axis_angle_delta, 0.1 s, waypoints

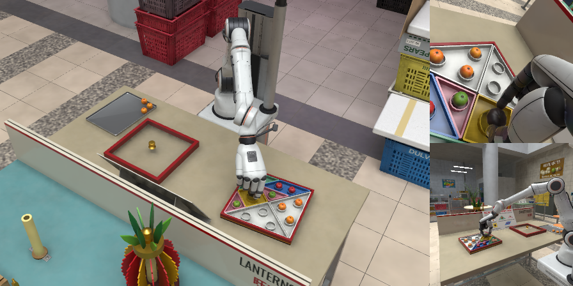R 553 431 58, 0 0 -100, 73 69 0, 19, tips 21 37 177, 22 92 178, 9 64 90, -14 61 80, -31 59 72. Base. Camera 1650 963 1348, -63 -41 -66, -56 83 2

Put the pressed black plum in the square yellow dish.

position: 0.0 0.0 -1.4; rotation: -0.95 -0.02 -0.31 0.3; gripper: 0.4; thumb: 0.0 0.3 -0.1; index: 0.0 -0.3 -0.1; middle: 0.0 -0.1 0.6; ring: 0.0 -0.1 0.4; little: 0.1 -0.1 0.5
base: 0.0 -0.1 0.0
